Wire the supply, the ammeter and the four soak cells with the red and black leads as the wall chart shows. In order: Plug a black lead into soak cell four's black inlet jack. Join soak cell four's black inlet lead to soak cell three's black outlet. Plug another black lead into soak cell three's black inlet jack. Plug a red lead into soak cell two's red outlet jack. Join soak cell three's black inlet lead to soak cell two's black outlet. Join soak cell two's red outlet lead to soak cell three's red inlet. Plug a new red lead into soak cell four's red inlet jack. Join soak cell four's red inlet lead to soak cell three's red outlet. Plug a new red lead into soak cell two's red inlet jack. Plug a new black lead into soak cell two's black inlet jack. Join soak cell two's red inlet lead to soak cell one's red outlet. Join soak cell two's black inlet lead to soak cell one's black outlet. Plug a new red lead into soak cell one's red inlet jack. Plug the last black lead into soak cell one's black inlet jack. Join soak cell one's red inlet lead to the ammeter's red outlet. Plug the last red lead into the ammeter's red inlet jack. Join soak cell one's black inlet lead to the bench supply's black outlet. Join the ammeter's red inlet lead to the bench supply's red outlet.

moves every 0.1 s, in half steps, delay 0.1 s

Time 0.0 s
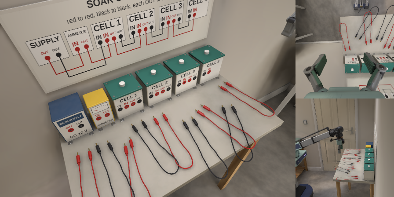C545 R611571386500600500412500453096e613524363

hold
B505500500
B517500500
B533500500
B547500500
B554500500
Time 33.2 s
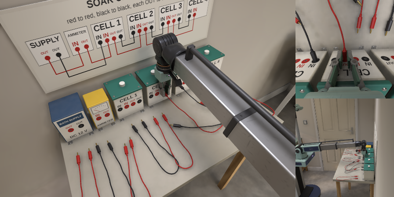C545 R511639396501600498412500453011e522585375

R495500509
R498500503
R500500500
R502500497
R503500495
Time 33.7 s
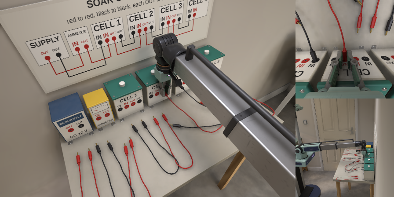C545 R511640396500600499412500453011e522585375

hold
hold
R500500500
hold
hold
hold
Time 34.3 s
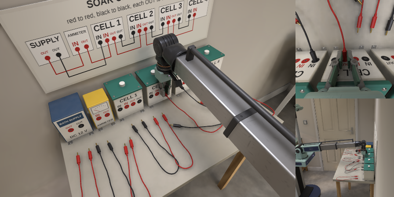C545 R511640396500600500412500453011e523585374

R501500498500500500510
R501500498500500500506
hold
hold
R501496498
R506480487
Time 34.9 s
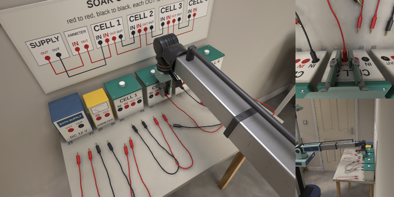C545 R511640396500600500412500453018e523585374

R513466475500496500507
R516464463500482500500
R516476454500468500500
R514488450500460500500
R514494446500456500500
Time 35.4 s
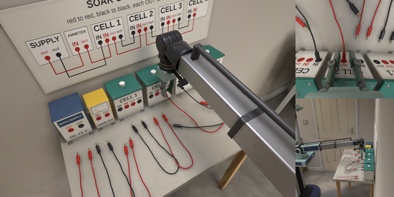C545 R514634390500600500418500443025e525581369

R513498444500454500500
R513500444500454500500
R513500444500454500500
R514500446500454500500
R514500446500454500500
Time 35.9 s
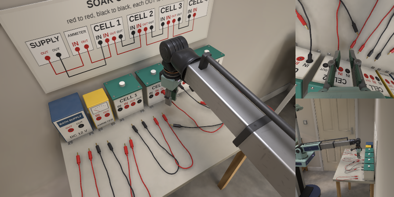C545 R516634378500600500440500420024e528580358

R514500446500454500500
R514500446500454500500
R513500444500456500500
R513500447500458500500
R510500452498462499500
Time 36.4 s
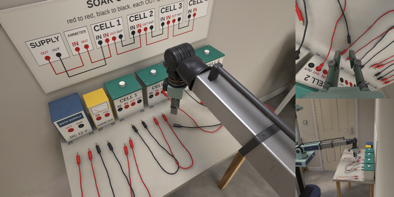C545 R519634367499600500470500405024e531581346

R507500469498474499500
hold
R502500497500496500500
hold
hold
hold
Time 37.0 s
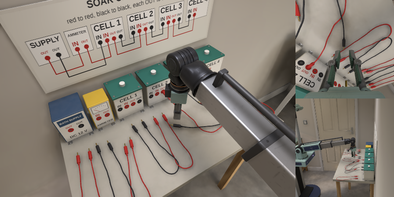C545 R520634362500600500484500401025e533581340

hold
R499502502
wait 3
R500504500500500500497
R504528500500504500500
R508558502500506500500
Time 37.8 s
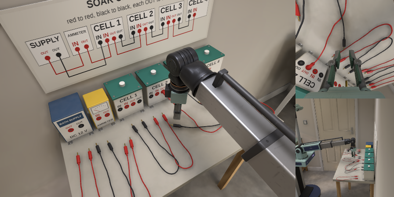C545 R520634362500600500484500401023e533581341

R511584502500510500500
R509594501500510500500
R505582499
R502560501
R500532500
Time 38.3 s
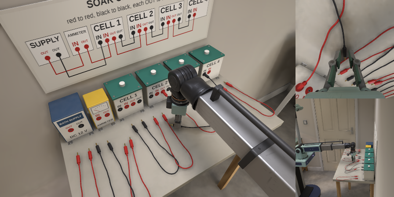C545 R522651362500600500478500402022e534594341

hold
hold
R500500500500500500478
R500500500
hold
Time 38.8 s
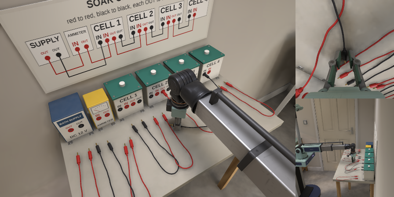C545 R522653362500600500478500402021e534598341

hold
hold
hold
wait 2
R500478500500506500500
R500456500500512500500
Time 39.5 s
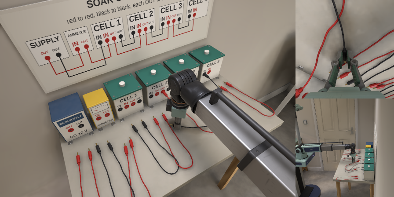C545 R522653362500600500478500402011e534598341

R501434503500524500500
R499428509500532500500
R499428521500540500500
R500434535500544500500
R499448551500546500500
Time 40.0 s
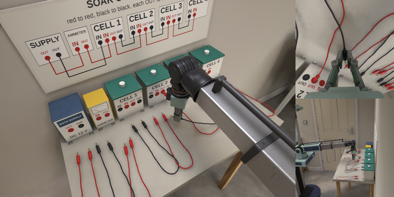C545 R522640364500600500459500409011e534588342

R500462566500544500500
R499478574500544500500
R500490577500544500500
R499498579500544500500
R499500579500544500500
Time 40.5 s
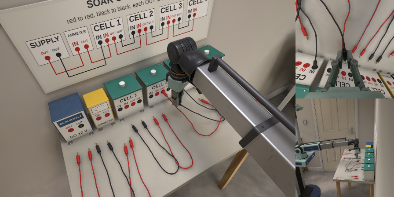C545 R522634378500600500432500427011e534580355

R497506578500544500500
R496514572500542500500
R493528559500534500500
R490536540503524499500
R491530523
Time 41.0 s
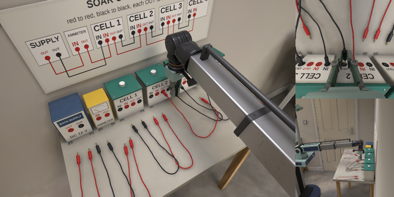C545 R521636393500600499414500449011e532582370

hold
hold
R500500500
hold
hold
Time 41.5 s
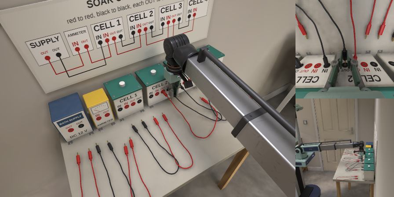C545 R520640395500600501412500453011e531585372

hold
R499500502
R498500503
R498500508497500501500
R495500511
R494500513
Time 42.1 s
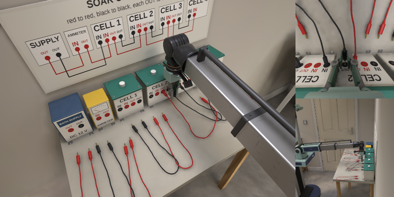C545 R520640395500600500412500453011e531585372

R493500512500500500500
R493498512
R492500514
R491500515
R490500517
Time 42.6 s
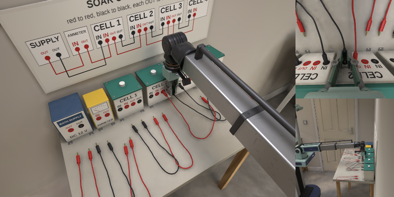C545 R519639398500600499412500453011e530585375

R490500517
R490500517
R489500522
R488500523
hold
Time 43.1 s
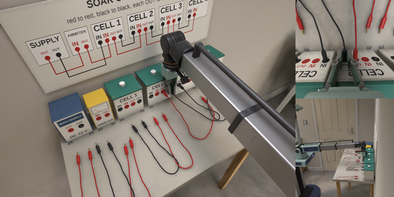C545 R518639400500600499412500453011e528585378

R493500512
R496500507
R498500503
R501500498
R502500497
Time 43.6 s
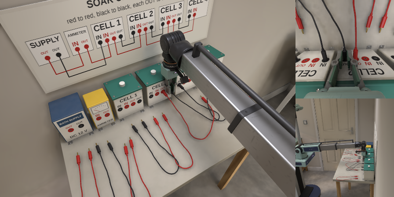C545 R518639400500600499412500453011e528585378

hold
R502500497
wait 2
R502500497500500500510
R502500497500500500506
hold
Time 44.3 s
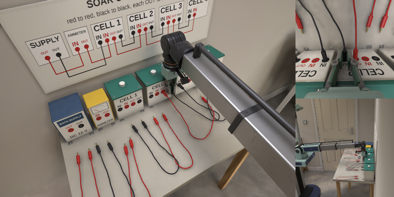C545 R518639400500600500412500453011e529585377

hold
R502494497
R506478490
R519466484500500500507
R544468485500502500500
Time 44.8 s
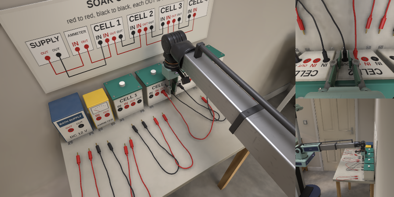C545 R518638398500600500412500453018e529584376

R573478491498504499500
R603490499498506499500
R622494504500506500500
R629498503500508500500
R624500503
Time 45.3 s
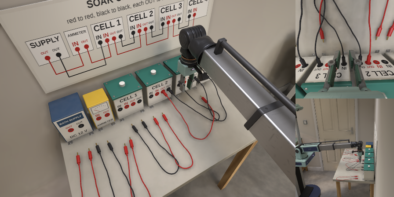C545 R536634397500600500410500455025e543580374

R603500504500506500500
R575500503
R541500502
hold
hold
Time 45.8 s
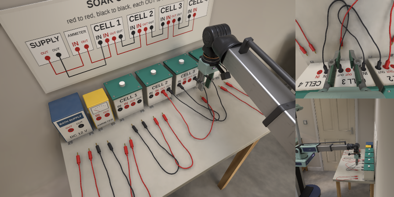C545 R554634398499600500409499458025e561580374

hold
R495516490498500499475
R491534480
R491552480
R493562489
R498566496
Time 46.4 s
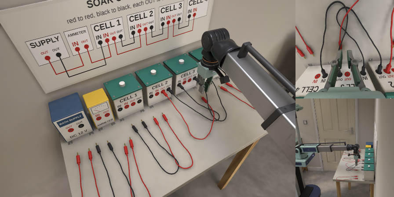C545 R553638395500600499409500458002e560584372

R502564501
R511548505
R523528509
R526510511
R524504510501502498525
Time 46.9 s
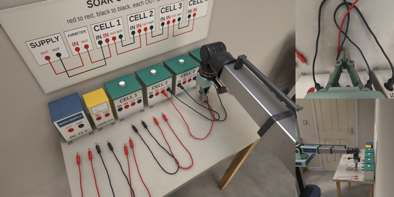C545 R554650396500600499409500458000e561594372

hold
R507500504
R503500502500500500500
hold
hold
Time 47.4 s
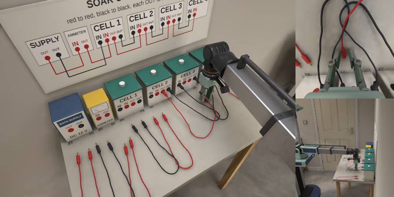C545 R557650397501600500409500459025e564595373

R500502500
R500510500
R500518500
R500520500
R500516500
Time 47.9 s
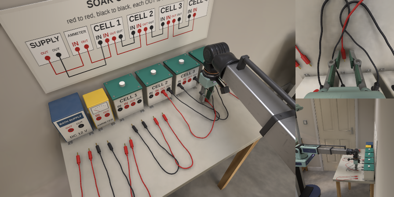C545 R557651397500600500409500459025e564596373

hold
hold
hold
R500500500500500500475
hold
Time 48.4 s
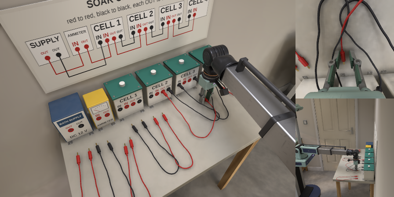C545 R557653397500600500409500459025e564598373

hold
hold
hold
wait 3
R497490498
R493480496
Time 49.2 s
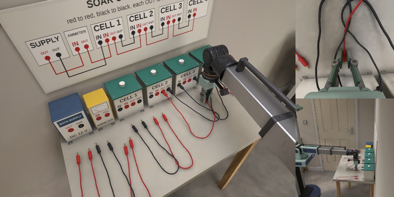C545 R557653397500600500409500459012e564598373

R485476493
R480476490
R481450493
R486418496
R480406506500496500500
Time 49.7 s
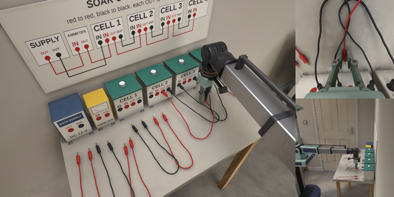C545 R554648396500600500409500459011e562593372

R465420516500494500500
R440454529500492500500
R428486538500490500500
R436518541
R453536535499494502500
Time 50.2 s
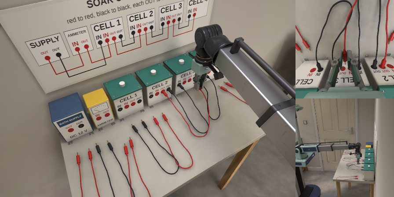C545 R546634400501600500411500455011e554581376

R477534523
hold
hold
hold
hold
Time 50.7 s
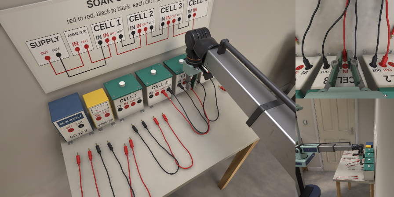C545 R540640404500600499412500453011e549585381

R499500502
R498500503
R496500507
R494500510
R493500512
R493500512
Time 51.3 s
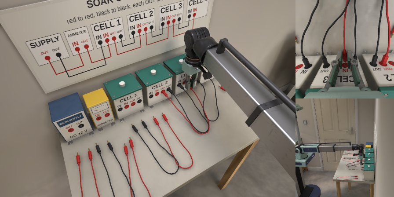C545 R539640405500600499412499453011e548585382

R493500512
R492500514
R491500515
R491500518
R490500517
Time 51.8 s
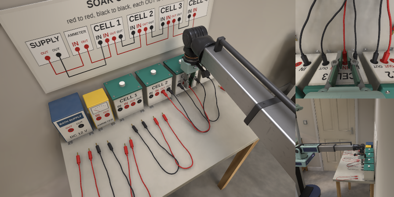C545 R538639408500600499412500453011e547585385

R490500517
R488500521
R488502523504500500500
hold
R493502512
